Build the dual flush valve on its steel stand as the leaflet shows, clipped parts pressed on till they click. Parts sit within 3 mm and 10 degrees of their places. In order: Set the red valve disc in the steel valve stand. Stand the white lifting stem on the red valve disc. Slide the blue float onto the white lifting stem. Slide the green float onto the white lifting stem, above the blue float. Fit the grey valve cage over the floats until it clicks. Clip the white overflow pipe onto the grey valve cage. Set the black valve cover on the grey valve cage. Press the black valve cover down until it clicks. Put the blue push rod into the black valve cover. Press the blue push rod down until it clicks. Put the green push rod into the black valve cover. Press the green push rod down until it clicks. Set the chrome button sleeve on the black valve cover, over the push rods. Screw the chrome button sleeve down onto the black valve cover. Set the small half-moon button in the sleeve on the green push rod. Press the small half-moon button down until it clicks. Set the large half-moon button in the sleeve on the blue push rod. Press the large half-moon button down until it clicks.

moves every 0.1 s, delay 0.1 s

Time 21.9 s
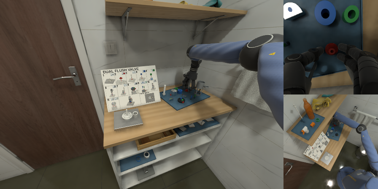C531 R611605453499600505483495598037t500470676i515529678m485529678e605511337 E516531

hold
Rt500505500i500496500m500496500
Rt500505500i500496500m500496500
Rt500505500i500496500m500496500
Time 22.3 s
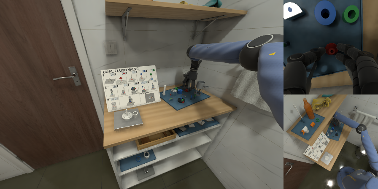C531 R611605453499600505483495598025t500476676i515524678m485524678e605511337 E516531

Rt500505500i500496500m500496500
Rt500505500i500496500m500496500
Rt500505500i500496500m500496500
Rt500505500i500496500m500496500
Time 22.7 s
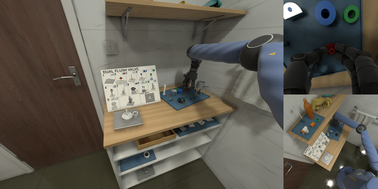C531 R611605453499600505483495598015t500482676i515520678m485520678e605511337 E516531

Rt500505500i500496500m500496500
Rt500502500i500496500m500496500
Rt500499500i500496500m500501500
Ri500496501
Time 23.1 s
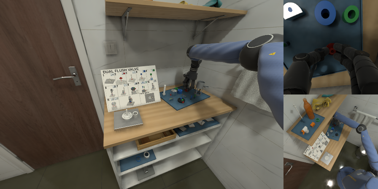C531 R611605453499600505483495598010t500484677i515515678m485518678e605511337 E516531

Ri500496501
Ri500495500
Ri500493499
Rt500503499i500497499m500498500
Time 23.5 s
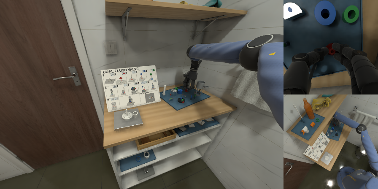C531 R611605453499600505483495598010t500483677i515511679m485519678e605511337 E516531

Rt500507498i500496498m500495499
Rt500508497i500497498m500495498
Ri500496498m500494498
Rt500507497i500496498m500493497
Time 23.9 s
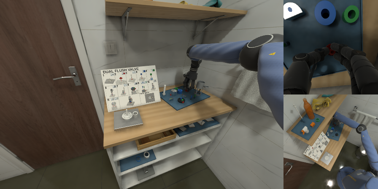C531 R611605453499600505483495598006t500485676i515508677m485519678e605511337 E516531

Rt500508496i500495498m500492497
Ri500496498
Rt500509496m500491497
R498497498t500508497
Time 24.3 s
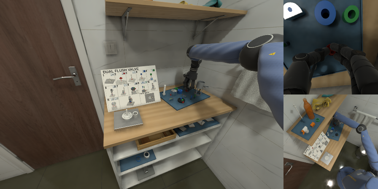C531 R611605453499600505483495598004t500486676i515507676m485519678e605511337 E516531

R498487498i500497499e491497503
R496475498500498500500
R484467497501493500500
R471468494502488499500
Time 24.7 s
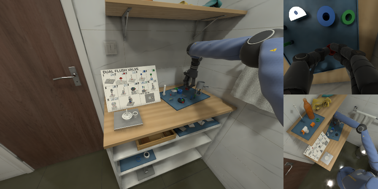C531 R609597453499600505478495597004t500486676i515507676m485518678e603506335 E516531

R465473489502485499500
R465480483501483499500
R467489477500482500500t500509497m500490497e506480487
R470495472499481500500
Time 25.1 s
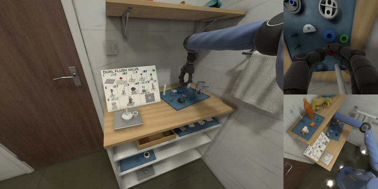C531 R594589446499600507455493589004t500486676i515507676m485518678e606494328 E516531

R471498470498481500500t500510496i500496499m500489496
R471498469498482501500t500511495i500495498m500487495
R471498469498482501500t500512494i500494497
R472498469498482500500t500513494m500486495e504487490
